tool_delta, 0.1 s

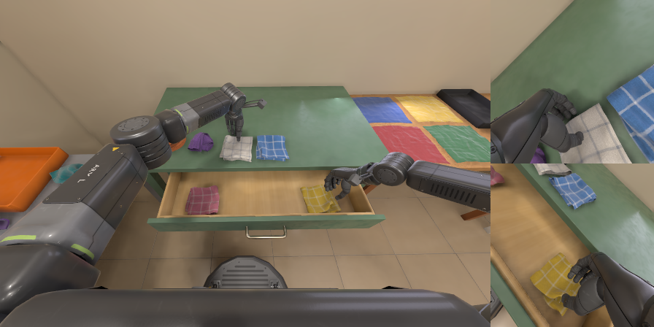R 330 577 299, -3 97 -25, -36 22 91, 30, tips 15 25 124, 21 69 125, 4 69 125, -13 70 122, -27 72 109. L -30 528 554, 0 97 -26, 2 -26 -97, 35, tips 15 -22 125, 21 -71 126, 4 -72 125, -12 -73 121, -28 -74 109. Base. Head 0 52. Camera 1418, 0 80 60, 100 0 0

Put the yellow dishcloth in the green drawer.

R493495505497503511500t500500500i500500500m500500500r500500500l500500500 L500500500500500500499t500500500i500500500m500500500r500500500l500500500 B500500500
